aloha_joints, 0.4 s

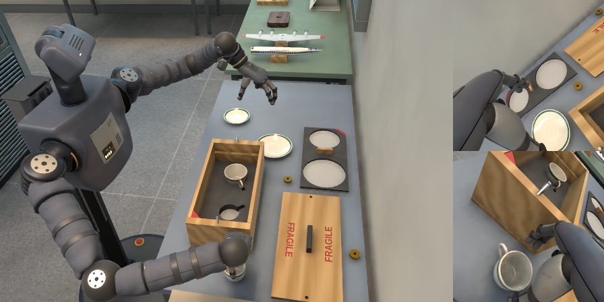R joints 63 36 -61 73 102 -85 -75, 557 -168 82, 0 0 -100, -26 96 0, 80, tips 15 0 125, 24 94 125, 6 94 125, -10 40 66, -21 39 60. L joints 59 65 -28 115 67 -97 35, 506 343 298, 0 0 -100, -100 0 0, 96, tips 15 12 123, 23 -106 124, 6 -106 125, -10 -40 67, -21 -39 60. Torso joints 675. Base. Camera 788 -762 1054, -26 71 -66, 95 29 -7
[1.022, 1.127, -0.483, 2.015, 1.170, -1.685, 0.610, 1.00, 0.015, 0.012, 0.123, 0.023, -0.106, 0.124, 0.006, -0.106, 0.125, -0.010, -0.040, 0.067, -0.021, -0.039, 0.060, 1.107, 0.635, -1.072, 1.275, 1.778, -1.475, -1.313, 0.83, 0.015, 0.000, 0.125, 0.024, 0.094, 0.125, 0.006, 0.094, 0.125, -0.010, 0.040, 0.066, -0.021, 0.039, 0.060, 0.675, 0.000, 0.000, 0.000]

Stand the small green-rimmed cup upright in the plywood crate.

[1.018, 1.129, -0.482, 2.017, 1.170, -1.681, 0.610, 1.00, 0.015, 0.012, 0.123, 0.023, -0.106, 0.124, 0.006, -0.106, 0.125, -0.010, -0.040, 0.067, -0.021, -0.039, 0.060, 1.066, 0.617, -1.104, 1.225, 1.768, -1.424, -1.374, 0.83, 0.015, 0.000, 0.124, 0.024, 0.094, 0.125, 0.006, 0.095, 0.125, -0.010, 0.040, 0.067, -0.021, 0.039, 0.060, 0.676, 0.000, 0.000, 0.000]
